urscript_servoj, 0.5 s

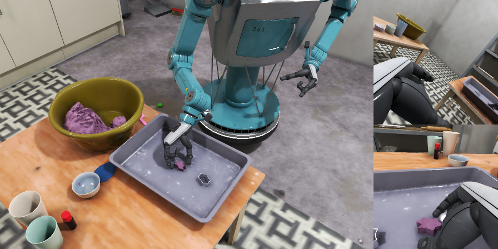R joints 14 17 -2 112 -23 -67 106, 564 -376 17, 56 11 -82, 19 -98 0, 28, tips 15 17 124, 15 76 125, 6 44 74. L joints -30 38 -23 128 27 17 56, 313 98 111, 27 -93 -24, -96 -28 0, 72, tips 15 12 123, 15 -106 124, 6 -44 74. Torso joints 17. Camera 1152 -423 769, -71 9 -70, 12 99 0
servoj([0.2478, 0.3051, -0.0403, 1.9481, -0.3970, -1.1626, 1.8487]) # right
rq_move(180) # right
set_thumb([0.015, 0.017, 0.124]) # right
set_index([0.015, 0.076, 0.125]) # right
set_middle([0.006, 0.044, 0.074]) # right
servoj([-0.5276, 0.6687, -0.3989, 2.2365, 0.4634, 0.3024, 0.9844]) # left
rq_move(64) # left
set_thumb([0.015, 0.012, 0.123]) # left
set_index([0.015, -0.106, 0.124]) # left
set_middle([0.006, -0.044, 0.074]) # left
set_torso([0.017])

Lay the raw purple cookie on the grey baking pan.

servoj([0.2527, 0.3108, -0.0296, 2.0029, -0.3747, -1.2143, 1.8153]) # right
rq_move(183) # right
set_thumb([0.014, 0.018, 0.125]) # right
set_index([0.015, 0.075, 0.125]) # right
set_index([0.016, -0.106, 0.124]) # left
